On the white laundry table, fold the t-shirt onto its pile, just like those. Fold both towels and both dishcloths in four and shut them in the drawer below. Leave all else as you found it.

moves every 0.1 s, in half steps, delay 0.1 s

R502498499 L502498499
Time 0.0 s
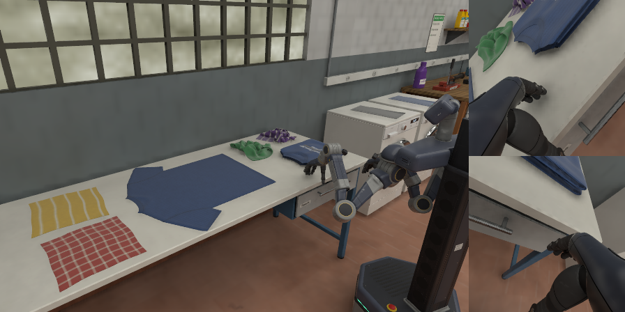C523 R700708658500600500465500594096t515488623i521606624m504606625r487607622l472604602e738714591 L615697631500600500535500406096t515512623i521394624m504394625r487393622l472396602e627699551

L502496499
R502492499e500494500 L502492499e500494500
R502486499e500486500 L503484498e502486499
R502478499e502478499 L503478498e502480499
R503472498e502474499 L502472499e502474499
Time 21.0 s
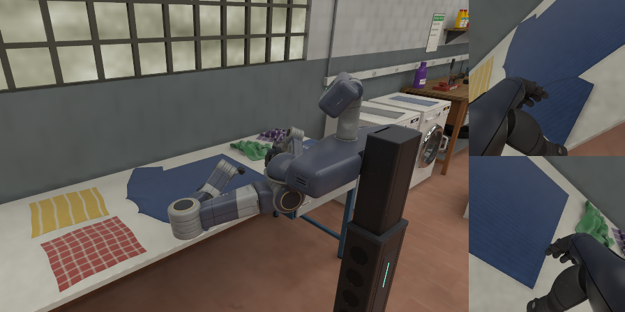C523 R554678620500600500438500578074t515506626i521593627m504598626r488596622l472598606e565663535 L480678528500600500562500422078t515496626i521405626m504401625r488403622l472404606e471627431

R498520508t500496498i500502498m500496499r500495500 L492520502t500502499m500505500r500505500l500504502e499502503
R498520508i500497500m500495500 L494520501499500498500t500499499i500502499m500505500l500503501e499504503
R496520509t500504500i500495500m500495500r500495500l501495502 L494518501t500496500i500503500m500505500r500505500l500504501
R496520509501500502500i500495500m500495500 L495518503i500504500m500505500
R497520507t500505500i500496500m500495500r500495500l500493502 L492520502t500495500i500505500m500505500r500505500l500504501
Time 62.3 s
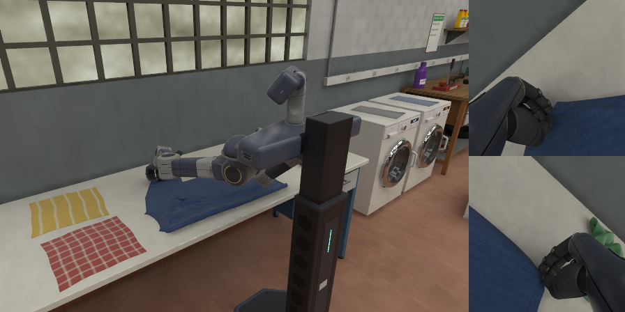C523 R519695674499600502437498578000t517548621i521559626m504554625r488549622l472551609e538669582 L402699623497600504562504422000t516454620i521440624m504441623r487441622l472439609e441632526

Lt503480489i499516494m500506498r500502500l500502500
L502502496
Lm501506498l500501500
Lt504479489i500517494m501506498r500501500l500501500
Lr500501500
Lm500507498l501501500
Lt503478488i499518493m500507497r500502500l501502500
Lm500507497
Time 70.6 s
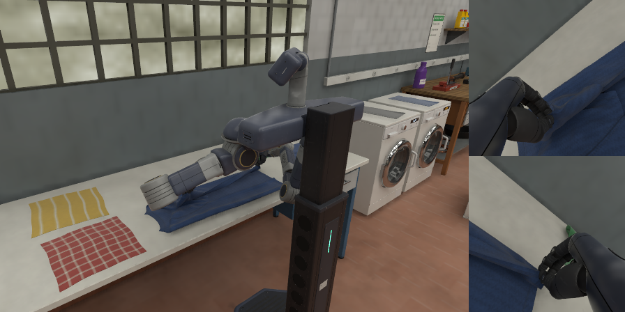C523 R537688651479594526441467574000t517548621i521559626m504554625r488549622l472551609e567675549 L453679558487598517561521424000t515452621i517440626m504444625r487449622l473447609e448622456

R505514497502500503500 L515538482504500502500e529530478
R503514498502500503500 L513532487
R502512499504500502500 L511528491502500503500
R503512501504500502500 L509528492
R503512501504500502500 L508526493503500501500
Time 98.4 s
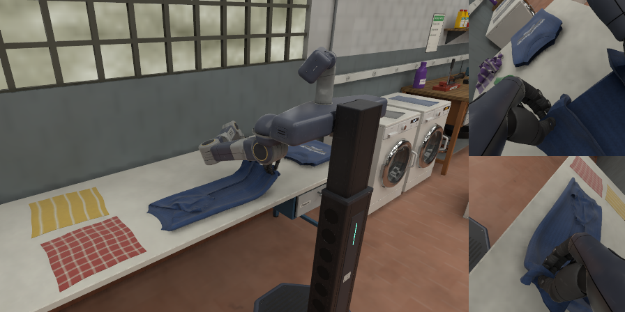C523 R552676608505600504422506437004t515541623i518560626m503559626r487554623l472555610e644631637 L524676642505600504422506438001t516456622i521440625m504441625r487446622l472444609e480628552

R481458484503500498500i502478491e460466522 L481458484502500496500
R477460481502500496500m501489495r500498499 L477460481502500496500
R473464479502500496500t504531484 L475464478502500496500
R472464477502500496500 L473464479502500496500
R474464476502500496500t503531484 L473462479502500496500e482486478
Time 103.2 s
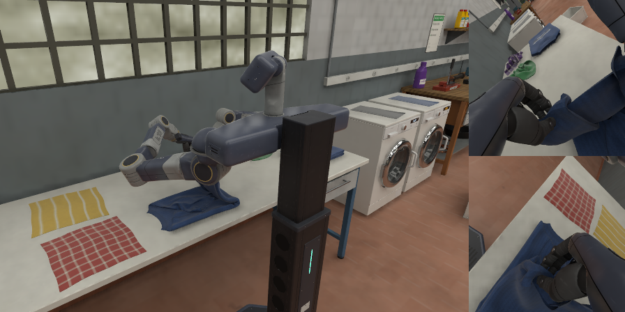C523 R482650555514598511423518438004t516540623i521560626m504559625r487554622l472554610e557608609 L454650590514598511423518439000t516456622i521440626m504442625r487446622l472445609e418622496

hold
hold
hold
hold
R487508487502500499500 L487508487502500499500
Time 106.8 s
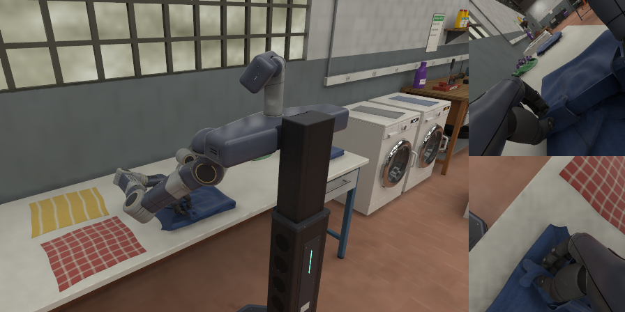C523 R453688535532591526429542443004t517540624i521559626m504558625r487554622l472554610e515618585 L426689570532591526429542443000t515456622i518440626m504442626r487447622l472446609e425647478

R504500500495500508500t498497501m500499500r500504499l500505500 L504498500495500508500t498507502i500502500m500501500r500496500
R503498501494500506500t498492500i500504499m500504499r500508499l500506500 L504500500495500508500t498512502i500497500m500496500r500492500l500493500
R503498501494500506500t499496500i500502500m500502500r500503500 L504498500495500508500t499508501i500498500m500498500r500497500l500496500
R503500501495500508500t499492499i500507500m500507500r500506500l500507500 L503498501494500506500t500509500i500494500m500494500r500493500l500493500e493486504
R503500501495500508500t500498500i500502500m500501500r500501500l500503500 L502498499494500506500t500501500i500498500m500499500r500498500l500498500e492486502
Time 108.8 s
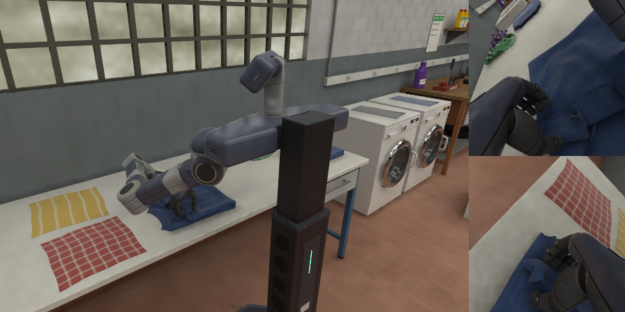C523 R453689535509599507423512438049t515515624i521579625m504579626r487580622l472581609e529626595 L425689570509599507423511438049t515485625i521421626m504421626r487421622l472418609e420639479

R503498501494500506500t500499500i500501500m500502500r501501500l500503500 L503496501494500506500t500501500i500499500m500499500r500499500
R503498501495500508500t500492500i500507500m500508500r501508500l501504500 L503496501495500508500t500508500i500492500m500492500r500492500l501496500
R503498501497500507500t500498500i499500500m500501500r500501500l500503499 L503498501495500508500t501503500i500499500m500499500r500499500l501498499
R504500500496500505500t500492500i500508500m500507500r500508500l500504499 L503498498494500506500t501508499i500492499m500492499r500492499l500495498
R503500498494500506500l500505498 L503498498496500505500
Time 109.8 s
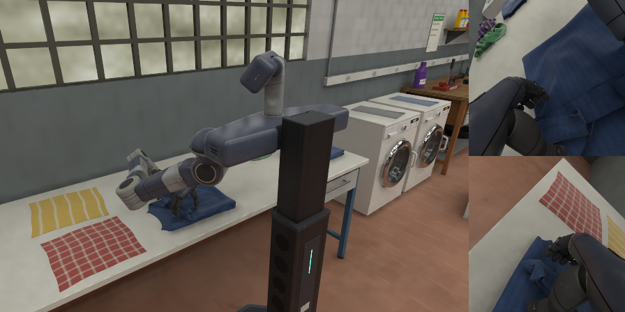C523 R453688535500600500422500437075t515502624i521592625m504592626r488593622l472593607e535630597 L425689570500600500422500437076t515499625i521408626m504408625r487407621l473409608e419636481

R505504501491500512500 L509502499491500512500
R509508506482500520500 L513506499483500522500
R511508510478500525500 L517508501479500527500
R509508506481500526500 L516506500480500524500
R494504494489500516500e524528493 L498502489488500514500
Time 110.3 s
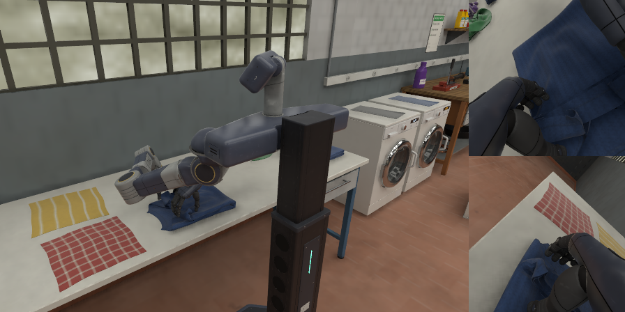C523 R453690536487599489423483438075t515502624i521592625m504592626r488593622l472594607e546638598 L427690569486598489423483438076t515498625i521408626m504408625r487407621l473409608e418631485

R480502482e483504492 L480500479
R473500474500500500500e466496490 L470500474
R470498474 L473500474500500500500
R475498478 L477498477
R480498482 L479496480
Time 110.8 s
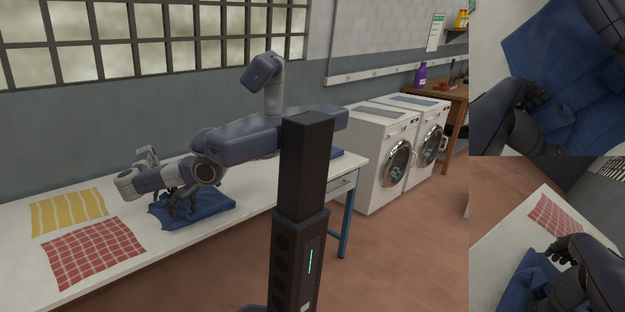C523 R448691531480597484425474439075t515502624i521592625m504592626r488593622l472594607e543642595 L422691564480597484425474439076t515498625i521408626m504408625r487407621l473409608e417629483

R481498481 L480498482e495492489
R480498479 L480498482
R479496480 L479498480
R479496480 L479498480
R480498482 L481498481
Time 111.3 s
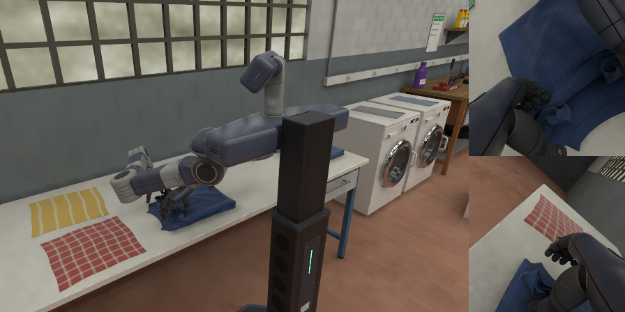C523 R441690526480597484425474439075t515502624i521592625m504592626r488593622l472594607e536641592 L415690559480597484425474439076t515498625i521408626m504408625r487407621l473409608e416628479

R482498483 L482496483
R483496484 L483496484
R483496484 L482496483
R482498483e477492488 L482498483
R482498483 L482496483
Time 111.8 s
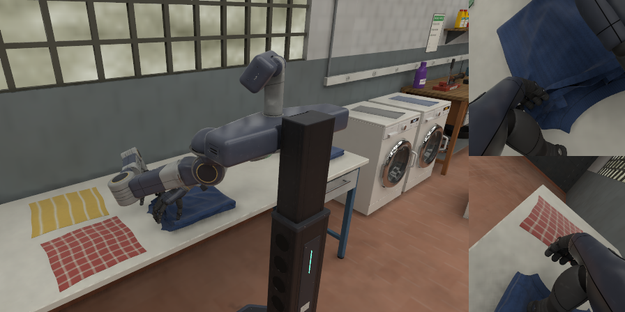C523 R435690522480597484425474439075t515502624i521592625m504592626r488593622l472594607e529641588 L409690554480597484425474440076t515498625i521408626m504408625r487407621l473409608e415629475

R482494483 L481494484
R482490483 L481492484
R481490481 L481490481e496488493
R482486483 L482486483
R492460491 L492462491
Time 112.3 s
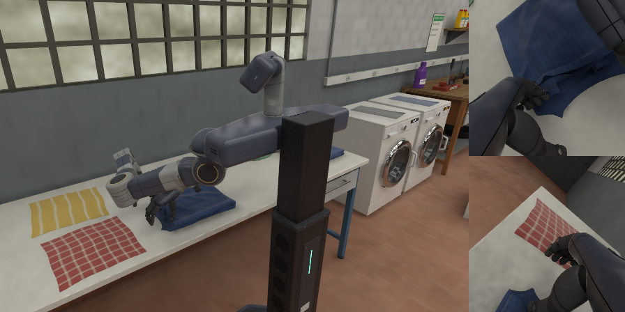C523 R429689517480597484425474439075t515502624i521592625m504592626r488593622l472594607e523639584 L403688549480597484425474440076t515498625i521408626m504408625r487407621l473409608e415627472

R503434501 L502434499
R509424504e495460519 L509422504
R514426508500502500500t500498500i500502500m500502500r500502500l500502500e499458522 L510424505t500502500i500498500m500498500r500498500l500496498
R539446521502508496500e517466532 L513446511503496498500
R564470536505514490500t500497500i500503500m500503500r500503500l500503499e538472543 L520470518506492494500t500503500i500497500m500497500r500497500l499495498
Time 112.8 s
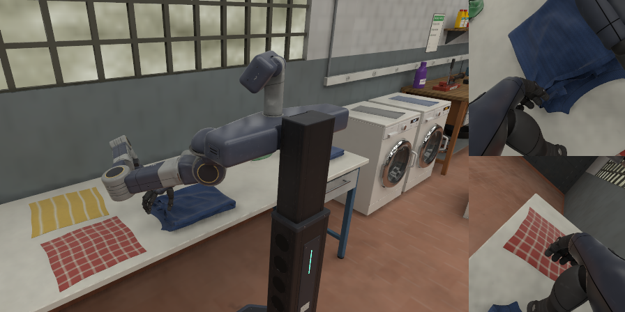C523 R429673516480597484424474440076t515501624i521593625m504592626r488593622l472594607e521630587 L403672549480597484425474439077t515499625i521407626m504408625r487407621l473409608e413620471

R576482545506518487500e545476543 L522482521505490492500l499495498
R577482546506518487500t500497500i500503500m500504500r500503500l500502499e552478543 L524482520506492494500t500503500i500497500m500496500r500497500l499494498
R579482545506518487500e551480537 L524482520506492494500m500497500
R578482544509518488500t500496500i500503500m500504500r500504500l500502499e551478534 L523482519506490494500t500503500i500497500m500496500r500496500l500496498
R578484544508518486500e552476532 L523482519508490493500m500498500
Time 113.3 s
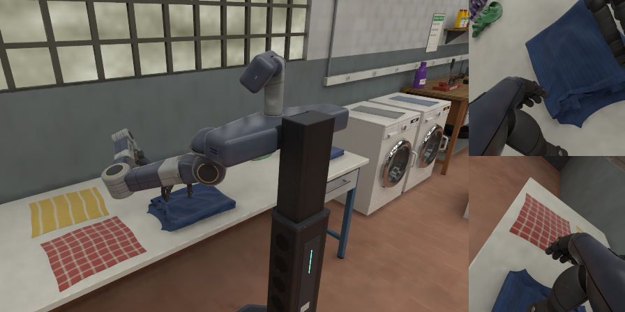C523 R448666528488599492414485452085t515497624i521597625m504597626r487597622l472596606e534623599 L408666555487598488428482433086t515503625i521403626m504403625r487403621l472403606e413620472

R576482545506518487500t500497500i500503500m500503500r500504500l500504498e555476529 L521482520508492493500t500503500i500497500m500497500r500497500l500497499
R576482545506516487500t500498500r500502500e555474525 L521482520506492494500
R573484542506516487500e553474522 L523482519506492494500
R546490526505510492500 L516490511
R517496508 L507496503502498499500
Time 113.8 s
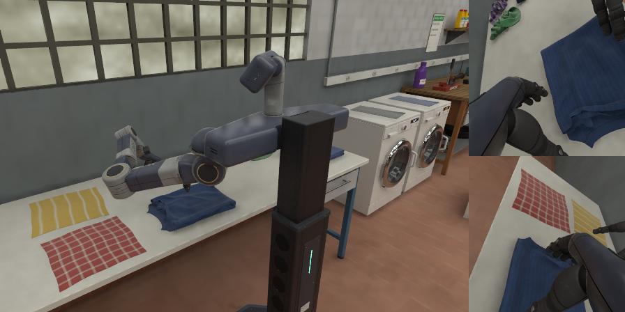C523 R469662541498600499406498467093t515492624i521601625m503601626r487601622l473599605e549617607 L414662560494600493434491426093t515507625i522399626m504399625r487399621l472401605e413620473

hold
hold
R506504506499512498500 L509520495496504505500
R514508515500524500500t500505501i500497501m501499500r500499500 L515540491492510507500t500496501i499502500m500502500r500501500l500499500e501506506
R518510517500528500500t500501500i500499500 L518548491492512507500t500499500i499501500m500501500e502510508
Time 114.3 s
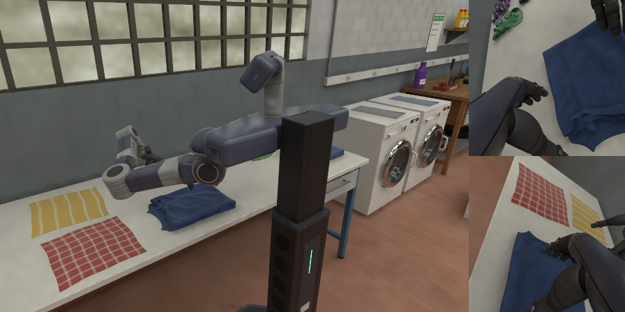C523 R471662543500600500404500472093t515492624i521601625m503601626r487601622l473599605e551616607 L415663560493599492434490426093t515507625i522399626m504399625r487399621l472401605e413621473

R518510517500528500500t500503501i500498501r500498500l499500500 L516548492494512509500t500497501i500501500m500501500e502510508
R516512518500528500500t500499499i500500499 L515548491492512510500t500501499
R516512518500528500500t500504501i500499500 L514546489492510510500t500498500i500502500m500502500r500501500l500501501
R517510516500528500500t500500499i500500499m500499499 L517546490494510509500t500500499i500501499m500501500l499500500
R517510516502528499500m500499500 L515546491492510507500t500497501i500502500m500502500l500501501
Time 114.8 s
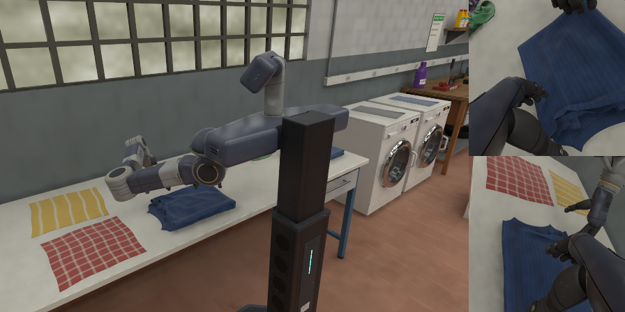C523 R475665548500600499400500498087t515496625i521596627m504600626r487600622l472597606e555620607 L418677558484598486427479435088t515504625i521401626m504401625r487400621l472400605e414624474

R514510519502526499500t500498499i500504498 L508540493496508505500t500501500i500499500m501500500
R512510520500524500500i500504498e510504501 L501534495m500499500
R512510523500522500500i500504498 L497530495500500500500t500502499m500499500
R512510520502522499500i500504498 L497528495
R512510516500518500500t500505501i500507498m500499500 L491518489
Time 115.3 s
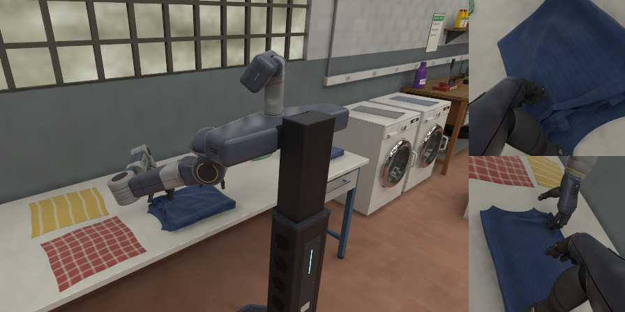C523 R479668554500600500403500523087t515495624i521595627m504599626r487600622l472597606e557622607 L419688556480597484425474440088t515504625i521401626m504401625r487401621l472401605e415628475

R512508512501516502500t500512502i500503499m500497500 L481504484e498496489
R512506512500516500500t500499500i500504498m499500500 L479498480
R511506510500514500500m500501500 L478498479
R512506512502514499500 L479498480
R512506512502516499500 L479498480
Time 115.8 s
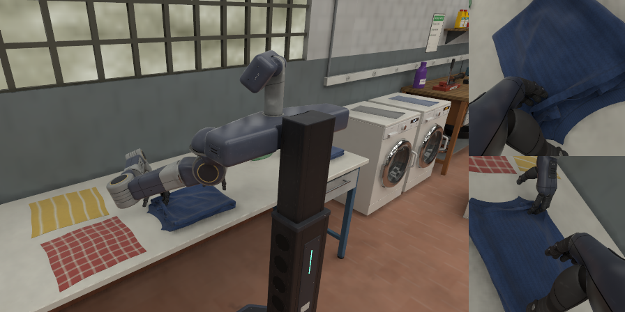C523 R482670558500600500408500538084t515498625i520595627m504598626r487600622l472598606e559625607 L414690552480597484425474440089t515505624i521401626m504401625r487401621l472401605e415629472

R509508511500518500500 L479496480
R506510510500520500500i501505498 L479496480
R506512510500522500500t500506501m500499500e491508496 L476494480
R506512510500522500500t500512502i500502500m500497500 L479492480
R509510511500522500500t500516502i500499500m500496500 L491478489
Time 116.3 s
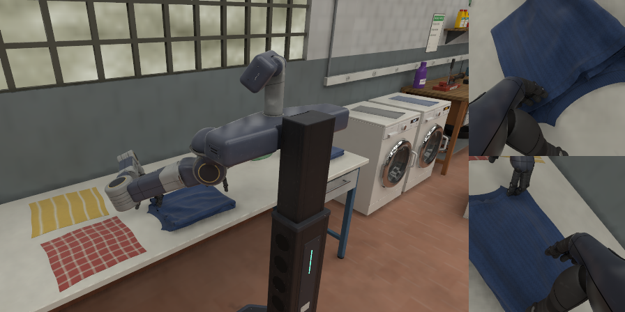C523 R484673561500600500416500554086t515496625i521596627m504599626r487599622l472598606e558628606 L408690547480597484425474440089t515505624i521401626m504401625r487401621l472401605e415629468

R509510511500522500500t500511501i500499500 L503460501e492476502
R508510509500522500500t500489498i500503498m500502500 L510452505e491472505
R506510510502522499500 L515456510e494478509
R505514509503520501500 L529480529504500495500e499498522
R504520507501518502500i500501500 L545504550509500488500e505518535
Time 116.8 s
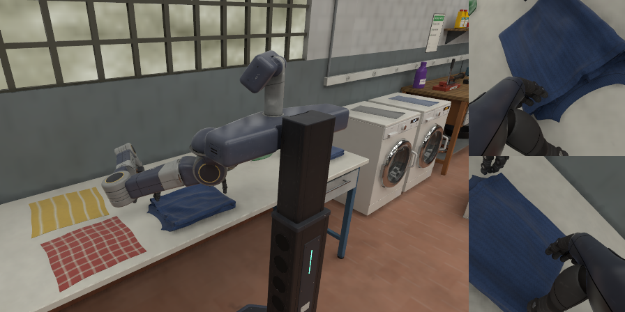C523 R485676564500600500430500571083t515500625i521597626m504597626r487599622l472598606e556631604 L408680546480597484425474440089t515505624i521401626m504401625r487401621l472401605e414624467

R504522507501518502500 L553514559512500486500e508528537
R504522507501518502500 L553514559512500486500e510526539
R503522505500516500500 L554514558511500487500e512526539
R503522505502516499500 L554516558511500487500e514526538
R504522507503516501500 L554516558512500486500e515526540
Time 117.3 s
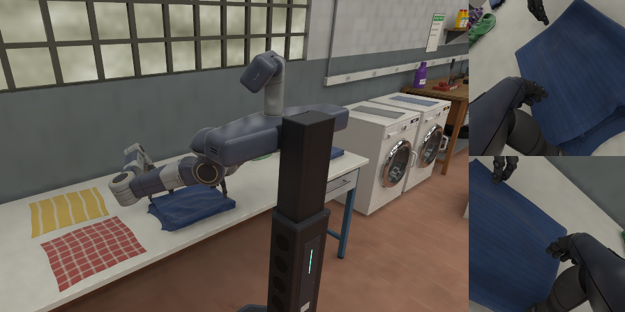C523 R485682566499600501443499582088t515495624i521599626m504598626r487599622l472598606e554636602 L421684562492599493422490438089t515505624i521401626m504401625r487401621l472401605e416630477

R503520505501516502500 L549516554513500487500e516526537
R504524502 L531520532508500493500
R503526501 L512524509
R502526499 L502526499
R502526499 L501526497
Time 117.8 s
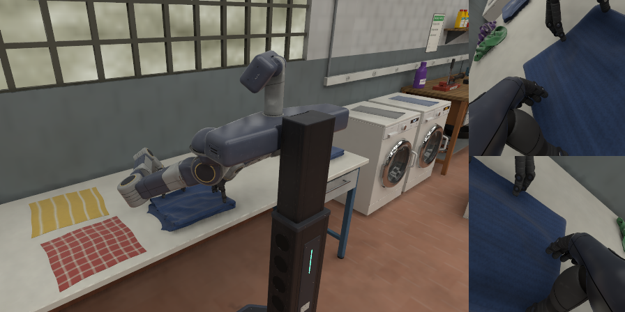C523 R486689568499600501452498588088t515495624i521599626m504598626r487599622l472598606e554640600 L432689574501600501422501438089t515505624i521401626m504401625r487401621l472401605e419636484

R502520499e502502499 L502520499
R502514499e498498501 L502512499
R502512499 L502510499
R502510499 L502510499
R502512499 L502508499
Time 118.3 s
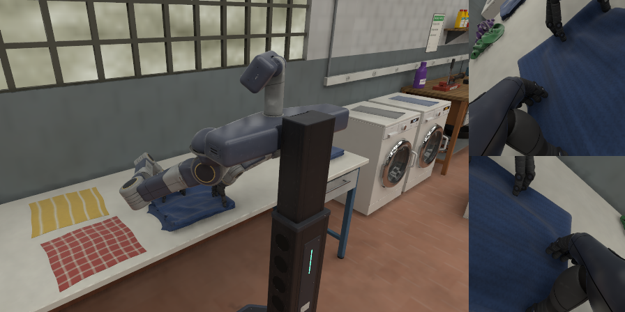C523 R486695568499600501452498588089t515494624i521599626m504598626r487599622l472598606e554641599 L431695574501600501422502438089t515505624i521401626m504401625r487401621l472401605e421638484

R502512499 L502508499
L502506499
R502502499t501501501
Lr501501501
Lt500499500m500501500
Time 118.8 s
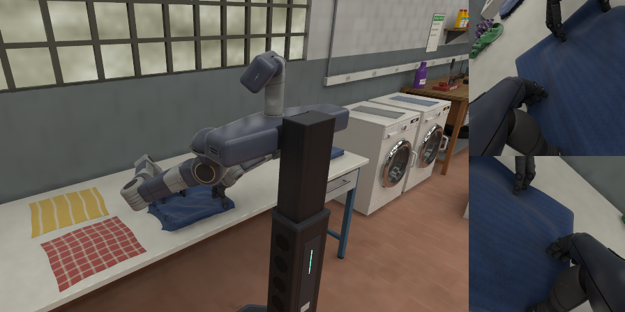C523 R486696568499600501452498588089t515494624i521599626m504598626r487599622l472598606e555642599 L431696574501600501422502438089t515505624i521401626m504401625r487401621l472401605e421639484

Rt500501500r500497500l500499501
R502502499t500505501i500498501m500499500r500494500l500497501 L502502499
Rt500510501i500495501m500497500 L502506499i500501499
R500504507500494500500t500511502i500495501 L499506494500492500500
R498504520500484500500t500509501 L497504488500482500500r499500500
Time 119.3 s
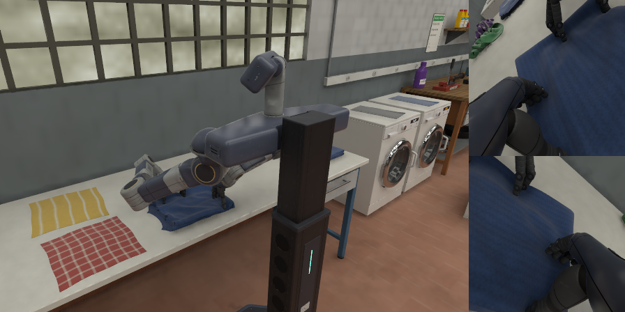C523 R486697568499600501452499587084t515497625i521597626m504597625r487594622l472595607e555642599 L431696574501600501422502438089t515505624i521401625m504401625r488401622l472401605e421639485

R498502527503478501500t500505501r500499500l500499501 L496504482500478500500e495504465
R499502529503478501500t499501500i500500499 L496504482498478501500i500501501
R496502528503478501500t499499499i500502499m500501500 L495502480498476501500t502500501r500500499
R494504529501476502500t499498499e527464517 L496502479500476500500
R493504527501476502500r500499500e525466515 L497504480500476500500
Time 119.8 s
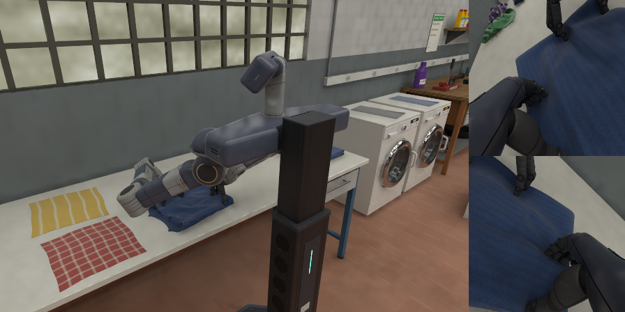C523 R485697574499600501436499577080t516500626i521594626m504595626r488593622l472594608e562636603 L430696570501600502435502424088t514504624i521401625m504401625r487401622l472401605e420641476

R493502527503478501500t499500500r500498500l500499500 L499504479498476501500t502500500
R491502527503476501500 L499504479498476501500m500501501
R491502527501476502500t499501500i500501500 L499504479500476500500r499501500
R488500526501478502500 L502504480499476498500t502501500
R487502524501476502500t499501500 L504504479497476499500t502501499r500501501
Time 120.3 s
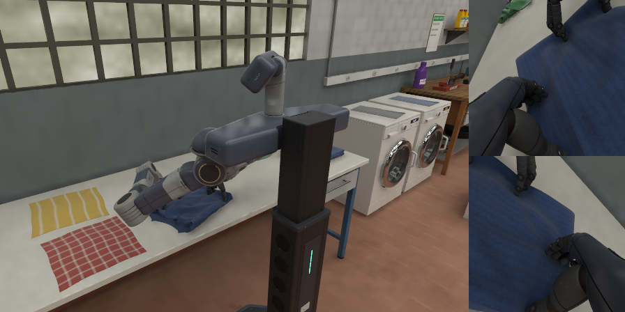C523 R482697581499600501421499561085t516496625i521596626m504596626r488591622l472593608e568627607 L430696565500600502453502412088t515504625i521401625m504401626r487401621l472401605e421643466

R487502524501476502500 L504504479498476501500t502501499m499501500
R487500524501478502500 L504504479500478500500e506502471
R486502523500478500500 L504504479500478500500i500502501
R485502521500476500500e490464506 L505504478497476499500t502501500
R484502519501476502500e487464506 L506504480497476499500
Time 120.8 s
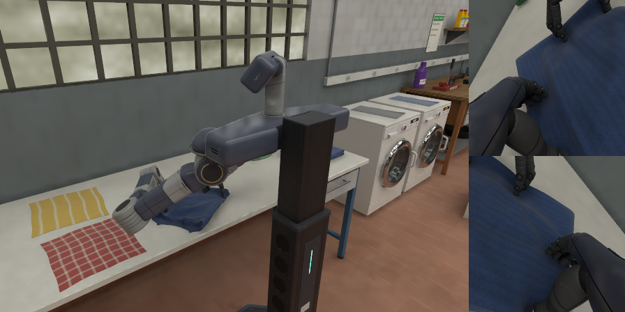C523 R478697587499600500410499543086t516495624i521597626m504596626r488591622l472593608e570619609 L430696560500600503473503404089t515505624i521401625m504401626r487401622l472401605e423644457

R482500520501476502500 L506504480498476501500
R488500514501484502500 L505504485500482500500
Lt501501500m500502499
R501502502501498502500 Lr500499500
Lm501501500
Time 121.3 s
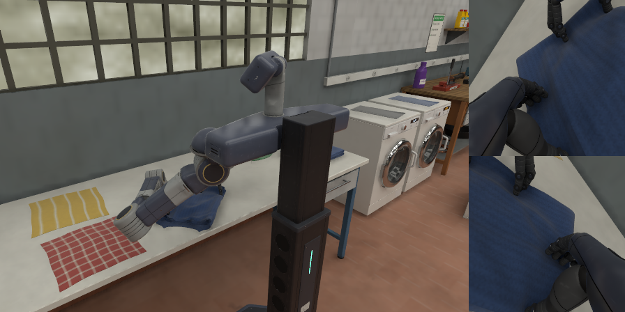C523 R474697591499600500404499528087t516494624i521597626m504596626r488591622l472593608e567612610 L432696557500600503490503401089t516505624i521402626m504402625r488401622l472401605e426646452

Lt500501501i500501500
hold
R498502501501496502500 L504504491497496499500
R493502504501486502500 L510504482497486499500t500502500r500502500
R490502506500478500500 L517506473498480501500t500497500i500502500m500502500r500506500l500504502
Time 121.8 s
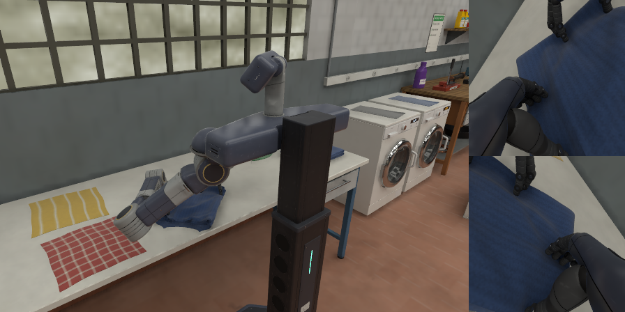C523 R474697591498600500404498526087t516494624i521597626m504596626r488591622l472593608e566611610 L432696557500600502491502400088t515505625i521402626m504402625r488401622l472401605e426646452

R489502505500476500500 L520506467498476501500t500491501i500505501m500503500
R491502501501478502500 L523504465497476499500t501488502i500506501m500504500l500504502
R492502498501478502500 L526506466499476498500t502493501r500503500l500503501
R491502496501476502500e457458491 L527506467500476500500t502500500i500503500r500503500
R489500497501476502500e464472491 L527506467497476499500t502504499i500501500
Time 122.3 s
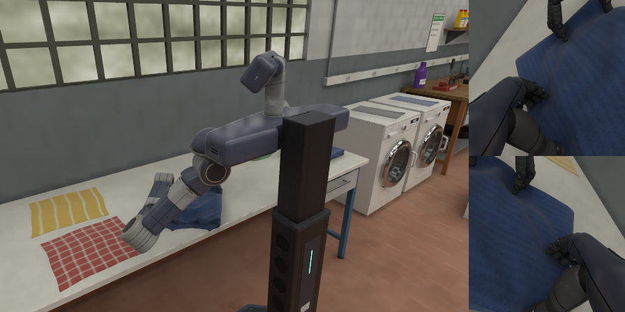C523 R471697591499600499400499506087t516494624i521597626m504596626r488591622l472593608e558600609 L437696549500600503512503401076t513495626i521404626m504405625r488406622l472406608e434652444

R487500498501476502500e490508499 L527506467497476499500t502505499r500502500
R486502497501476502500 L528506469497476499500t502504499r500502500l500501501e535524481
R489502493501476502500 L528506469497478499500t501504499
R489500490499476503500 L528504469500478500500r500502500
R488500488499476503500 L529504471500476500500t501502500
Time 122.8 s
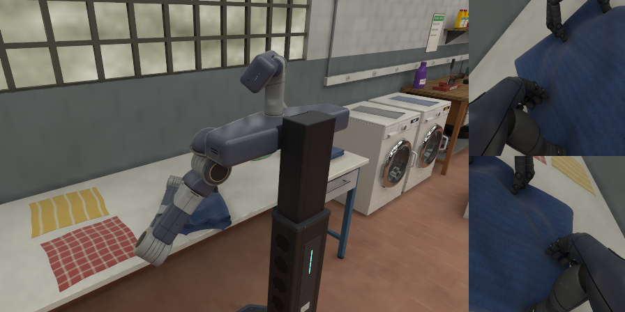C523 R467697590499600500401499484087t516494624i521597626m504596626r488591622l472593608e557603609 L444696541499600502533502406081t514500625i521404626m504405625r488409622l472408608e444658438

R487502487500478500500 L529506471497476499500l500501500e529514490
R487502487500478500500 L530506472497476499500e509502492
R488502484499476503500 L530504472497476499500t501501500e497494495
R488502484499476503500 L530504472497476499500i500501500e492494498
R490502483500478500500 L530506472499478498500e487492501
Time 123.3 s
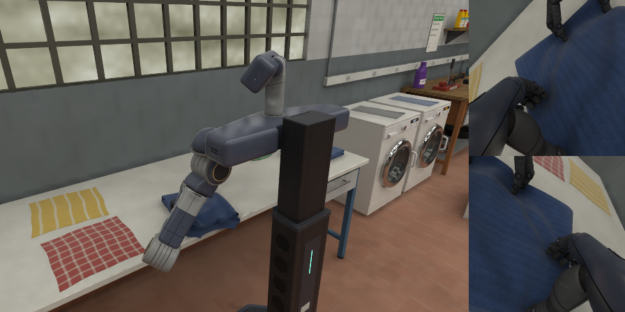C523 R464697587499600499407498463087t516494624i521597626m504596626r488591622l472593608e558615609 L451696534499600502553503415082t514501625i521404626m504405625r488410622l472409608e450660434

R496502482500484500500 L528504476499484498500e482490501
R506500482 L520504479e482486501
R513502483 L516506481e483484499
R516502483 L515504482e482484497
R516502483498498501500 L517504482e481484500
